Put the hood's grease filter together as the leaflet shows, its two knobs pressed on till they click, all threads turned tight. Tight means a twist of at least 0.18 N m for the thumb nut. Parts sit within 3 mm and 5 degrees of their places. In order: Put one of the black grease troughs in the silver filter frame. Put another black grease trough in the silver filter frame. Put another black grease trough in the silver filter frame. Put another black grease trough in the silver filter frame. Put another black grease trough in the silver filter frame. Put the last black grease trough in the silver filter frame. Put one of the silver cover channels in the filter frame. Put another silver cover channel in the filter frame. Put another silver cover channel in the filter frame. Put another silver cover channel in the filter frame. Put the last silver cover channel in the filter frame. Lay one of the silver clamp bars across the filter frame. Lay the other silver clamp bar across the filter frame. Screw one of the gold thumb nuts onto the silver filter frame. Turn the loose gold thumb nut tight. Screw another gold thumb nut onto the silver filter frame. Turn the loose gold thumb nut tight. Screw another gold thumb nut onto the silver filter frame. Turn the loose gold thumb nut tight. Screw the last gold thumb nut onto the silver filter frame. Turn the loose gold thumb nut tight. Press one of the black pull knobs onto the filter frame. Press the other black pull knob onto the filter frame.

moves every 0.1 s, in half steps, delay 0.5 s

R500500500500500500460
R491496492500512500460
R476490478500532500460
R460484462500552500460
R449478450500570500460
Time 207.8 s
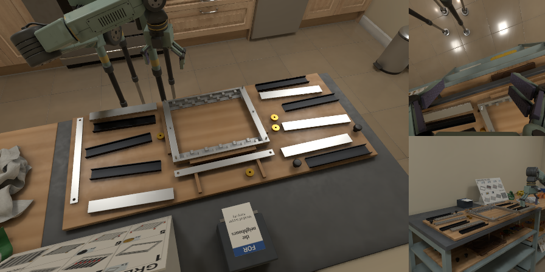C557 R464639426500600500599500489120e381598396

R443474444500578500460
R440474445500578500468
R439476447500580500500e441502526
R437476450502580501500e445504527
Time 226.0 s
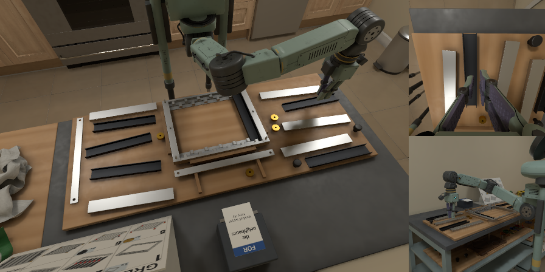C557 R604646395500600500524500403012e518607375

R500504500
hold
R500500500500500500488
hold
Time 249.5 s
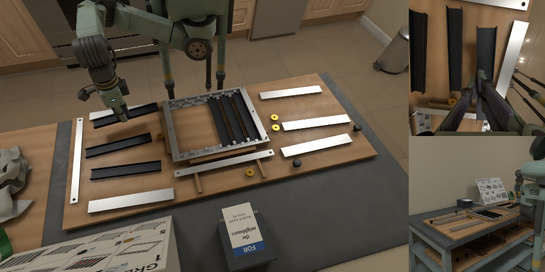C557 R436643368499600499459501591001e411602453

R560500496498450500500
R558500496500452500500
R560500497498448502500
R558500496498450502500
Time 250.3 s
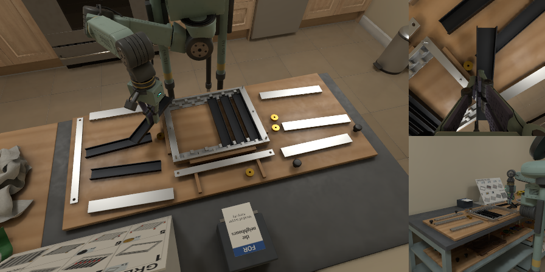C557 R464643367499600495406501534001e411607437

R539526498500466500500e508494483
R523524499498480500500
R508514500
hold
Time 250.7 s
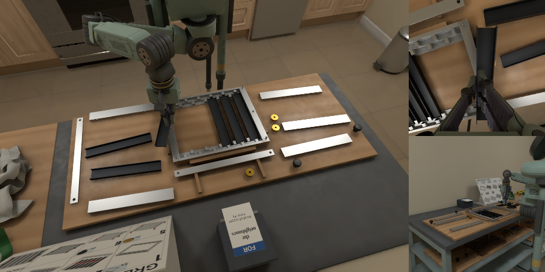C557 R475644366501600494400501501001e413609430

hold
hold
R500518500500500498500
R500534502
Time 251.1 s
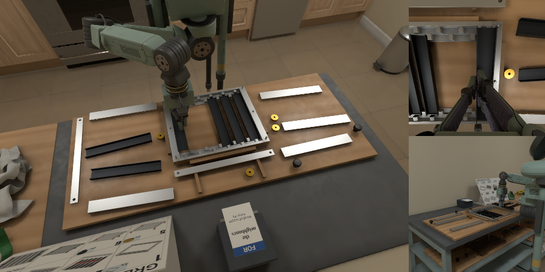C557 R483648366501600493403499475001e415607426

R499528506
R498512508
R499512504508500502500
R498516500514500503500
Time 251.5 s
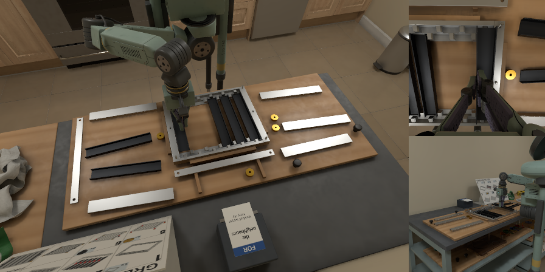C557 R483648366502600493403500476001e414608426

R500512500509500504500
hold
R500500502500500500500
hold
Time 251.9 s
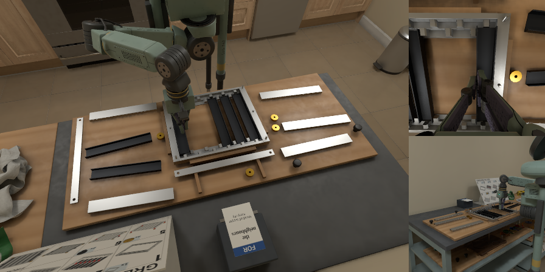C557 R483654366502600493403501476001e414610426

R500500500500500500500
hold
hold
hold
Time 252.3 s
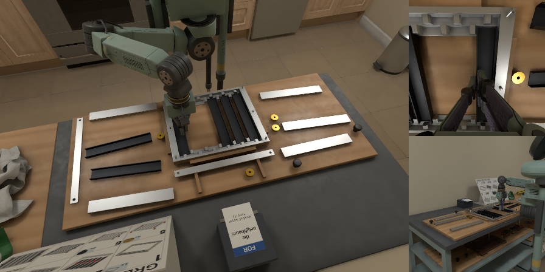C557 R483656366500600500403500476001e415610424

R500500500500500500510
R500500500500500500503
R500498502
R500488502
R498476500500500500504
R489456496500508500500
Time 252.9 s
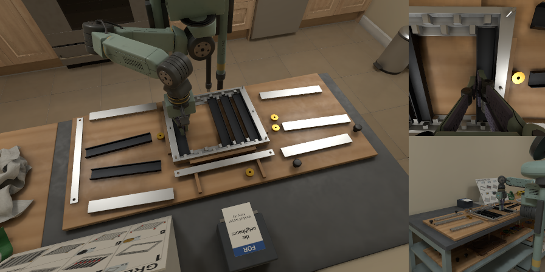C557 R483656366500600500403500476001e415610423

R475440491500520500500
R447452480500542500500
R418476470500564500500
R405496465500574500500
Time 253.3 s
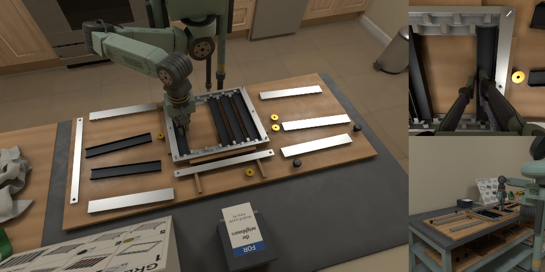C557 R483654366500600500403500476008e415609424

R401500465500578500500
R403500465500578500500
R399500464500580502500
R400500462500578502500e500494508
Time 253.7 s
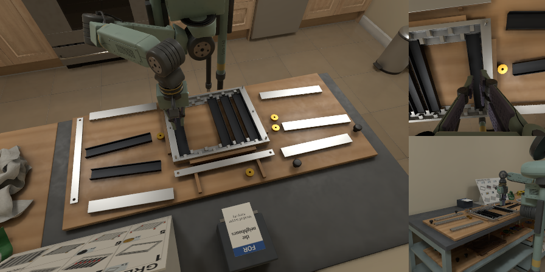C557 R477644364500600500400500492012e415604427

R402500463500578502500e493518492
R409502466500572502500e494520489
R418504470500566502500
R445502480500544502500
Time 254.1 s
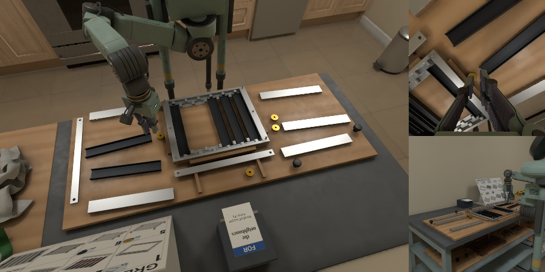C557 R454644356501600500415501553012e414600436

R475500491500522502500
R495500497
hold
hold
